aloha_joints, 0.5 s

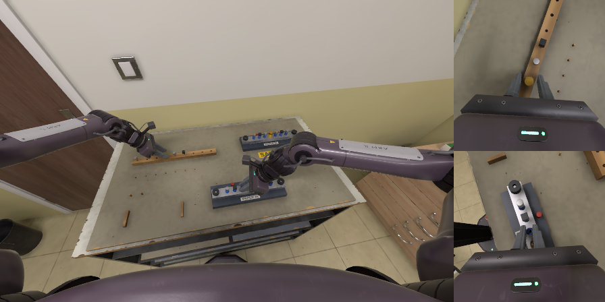R joints 85 55 -103 120 -48 -1 -113, 406 -71 80, 6 50 -87, 99 -12 0, 13. L joints 95 51 -121 73 -39 29 -124, 604 286 61, 20 -46 -87, -92 -39 0, 33. Torso joints 800. Base. Head -2 50. Camera 133 -1 627, 64 -2 -77, -3 -100 0
[1.658, 0.893, -2.113, 1.283, -0.689, 0.511, -2.168, 0.30, 1.476, 0.956, -1.801, 2.087, -0.833, -0.009, -1.965, 0.12, 0.800, 0.000, 0.000, 0.000, -0.029, 0.868]

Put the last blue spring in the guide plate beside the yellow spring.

[1.659, 0.894, -2.113, 1.284, -0.690, 0.510, -2.168, 0.30, 1.474, 0.951, -1.801, 2.082, -0.832, -0.011, -1.967, 0.00, 0.800, 0.000, 0.000, 0.000, -0.028, 0.868]
